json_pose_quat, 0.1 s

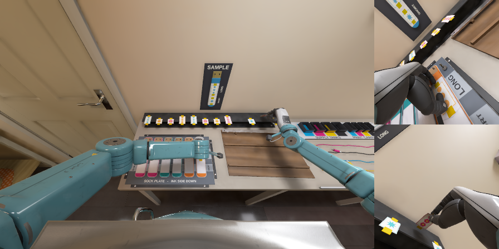R 605 -458 129, 77 -1 -64, 64 -13 76, 0, tips 15 38 124, 17 50 125, 6 44 66. L 440 -65 7, -4 0 -100, -100 0 4, 17, tips 17 -25 107, 17 -71 108, 6 -43 74. Base. Head 0 50. Camera 112 0 627, 64 0 -77, 0 -100 0
{"right": {"position": [0.605, -0.458, 0.129], "rotation": [0.283, 0.681, 0.598, 0.314], "gripper": 0.000, "thumb": [0.015, 0.038, 0.124], "index": [0.017, 0.050, 0.125], "middle": [0.006, 0.044, 0.066]}, "left": {"position": [0.440, -0.065, 0.007], "rotation": [0.017, 0.708, -0.706, -0.014], "gripper": 0.017, "thumb": [0.017, -0.025, 0.107], "index": [0.017, -0.071, 0.108], "middle": [0.006, -0.043, 0.074]}, "base": [0.000, 0.000, 0.000], "head": [0.001, 0.872]}

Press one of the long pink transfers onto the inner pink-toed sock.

{"right": {"position": [0.604, -0.458, 0.129], "thumb": [0.016, 0.042, 0.123], "index": [0.017, 0.049, 0.124]}, "left": {"position": [0.433, -0.065, 0.004], "rotation": [0.019, 0.706, -0.708, -0.017], "gripper": 0.002, "thumb": [0.017, -0.025, 0.106], "index": [0.018, -0.062, 0.106]}, "head": [0.000, 0.871]}
